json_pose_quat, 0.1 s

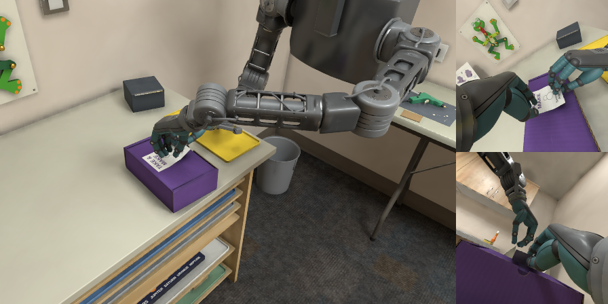R 582 -86 916, 88 19 -44, 46 -3 89, 0, tips 15 42 123, 21 53 124, 4 55 123, -12 54 121. L 639 -41 949, 2 -5 -100, -32 94 -6, 8, tips 15 -35 125, 21 -58 125, 4 -58 125, -12 -59 122. Base. Camera 1106 613 1577, -57 -55 -61, -73 67 8
{"right": {"position": [0.582, -0.086, 0.916], "rotation": [0.303, 0.573, 0.626, 0.433], "gripper": 0.000, "thumb": [0.015, 0.042, 0.123], "index": [0.021, 0.053, 0.124], "middle": [0.004, 0.055, 0.123], "ring": [-0.012, 0.054, 0.121]}, "left": {"position": [0.639, -0.041, 0.949], "rotation": [0.005, -0.164, 0.986, -0.028], "gripper": 0.008, "thumb": [0.015, -0.035, 0.125], "index": [0.021, -0.058, 0.125], "middle": [0.004, -0.058, 0.125], "ring": [-0.012, -0.059, 0.122]}, "base": [0.000, 0.000, 0.000]}

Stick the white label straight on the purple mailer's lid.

{"right": {"thumb": [0.016, 0.049, 0.121], "index": [0.020, 0.049, 0.123], "middle": [0.004, 0.053, 0.123], "ring": [-0.012, 0.053, 0.120]}, "left": {"position": [0.640, -0.069, 0.944], "ring": [-0.013, -0.059, 0.122]}}
